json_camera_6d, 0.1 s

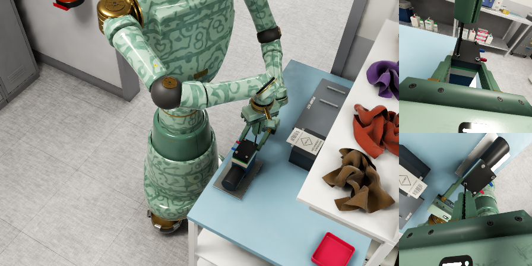R 187 -8 1442, -1 63 78, -90 33 -28, 3. L 175 35 1517, -49 81 -33, -86 -40 31, 56. Base. Camera 1296, 1 -63 -77
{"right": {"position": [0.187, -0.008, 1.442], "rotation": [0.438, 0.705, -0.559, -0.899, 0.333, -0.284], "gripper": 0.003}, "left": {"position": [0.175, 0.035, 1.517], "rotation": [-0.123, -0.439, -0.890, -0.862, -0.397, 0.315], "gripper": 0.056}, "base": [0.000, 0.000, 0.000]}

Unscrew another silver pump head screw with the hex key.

{"right": {"position": [0.187, -0.006, 1.441], "rotation": [0.806, 0.464, -0.368, -0.592, 0.623, -0.512], "gripper": 0.000}, "left": {"position": [0.176, 0.035, 1.517], "rotation": [-0.120, -0.442, -0.889, -0.866, -0.391, 0.311], "gripper": 0.046}, "base": [0.000, 0.000, 0.000]}
